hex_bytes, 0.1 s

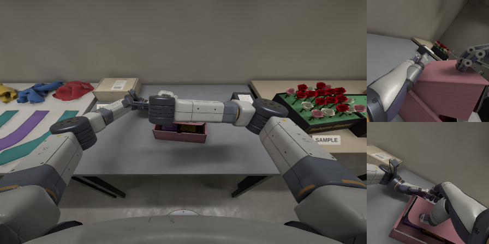R -90 386 403, -14 94 30, 10 -29 95, 46, tips 16 15 124, 21 77 125, 4 77 125, -12 78 121, -28 79 109. L -74 477 458, 68 25 -69, -72 9 -68, 30, tips 55 -104 74, 27 -143 97, 4 -153 102, -18 -145 98, -40 -123 85. Base. Head 0 50. Camera 563, 0 76 65, 100 0 0

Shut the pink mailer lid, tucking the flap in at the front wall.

7F17C984273A80A7D988E800800800800800800800800800800800800800800800800800800800800800B11800800800800800800800800800800800800800800800800800800800800
